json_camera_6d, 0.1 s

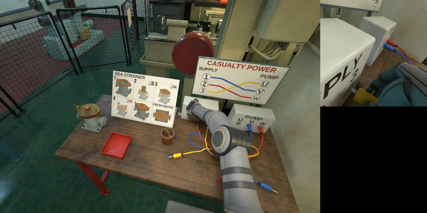R 291 93 901, 9 42 90, 97 17 -18, 13, tips 11 24 104, 18 49 105, 2 50 105. Base. Camera 755, 0 -72 -70
{"arm": {"position": [0.291, 0.093, 0.901], "rotation": [0.227, -0.893, 0.388, 0.970, 0.169, -0.177], "gripper": 0.013, "thumb": [0.011, 0.024, 0.104], "index": [0.018, 0.049, 0.105], "middle": [0.002, 0.050, 0.105]}, "base": [0.000, 0.000, 0.000]}

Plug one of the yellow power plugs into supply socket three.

{"arm": {"position": [0.290, 0.088, 0.908], "rotation": [0.224, -0.895, 0.386, 0.970, 0.168, -0.174], "gripper": 0.000, "thumb": [0.020, 0.069, 0.074], "index": [0.016, 0.020, 0.087], "middle": [0.004, 0.033, 0.095]}, "base": [0.000, 0.000, 0.000]}
